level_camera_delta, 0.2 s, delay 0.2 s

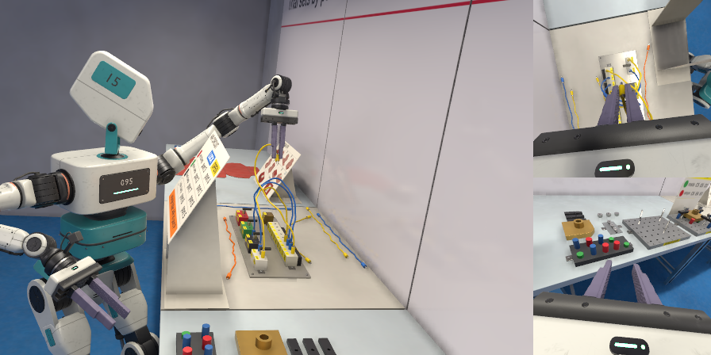R -281 634 987, 83 47 -31, -35 0 -94, 44. L 78 355 1678, 5 96 -27, -98 0 -18, 13. Base. Camera 752, 3 25 97, 99 -11 0

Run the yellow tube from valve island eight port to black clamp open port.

R500500500500500500500 L484522504514532501487 B500500500
